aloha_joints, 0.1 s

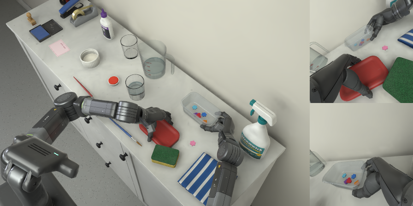R joints 70 21 -50 62 -98 40 -142, 710 -23 883, 0 85 -53, 100 0 0, 49, tips 15 2 124, 15 87 125, 6 45 63, -10 43 56, -22 42 50. L joints 73 33 -58 112 45 -92 66, 531 86 878, -1 -15 -99, -100 0 1, 96, tips 16 10 124, 21 -104 125, 4 -102 126, -13 -101 122, -28 -105 102. Torso joints 194. Camera 140 -426 1966, 35 47 -81, 74 -67 -7
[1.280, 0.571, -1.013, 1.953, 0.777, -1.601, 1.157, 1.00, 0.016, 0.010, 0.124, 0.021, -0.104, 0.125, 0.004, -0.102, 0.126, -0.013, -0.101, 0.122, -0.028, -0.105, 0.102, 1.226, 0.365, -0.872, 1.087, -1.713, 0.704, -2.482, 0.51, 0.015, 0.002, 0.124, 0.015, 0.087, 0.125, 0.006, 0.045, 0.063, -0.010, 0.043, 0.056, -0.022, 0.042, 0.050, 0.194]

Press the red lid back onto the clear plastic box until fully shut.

[1.280, 0.570, -1.013, 1.950, 0.778, -1.600, 1.155, 0.86, 0.015, -0.006, 0.127, 0.021, -0.094, 0.128, 0.004, -0.099, 0.126, -0.013, -0.098, 0.122, -0.028, -0.104, 0.102, 1.226, 0.364, -0.872, 1.086, -1.713, 0.704, -2.484, 0.35, 0.014, 0.025, 0.123, 0.017, 0.065, 0.124, 0.007, 0.044, 0.063, -0.010, 0.043, 0.056, -0.021, 0.041, 0.051, 0.194]
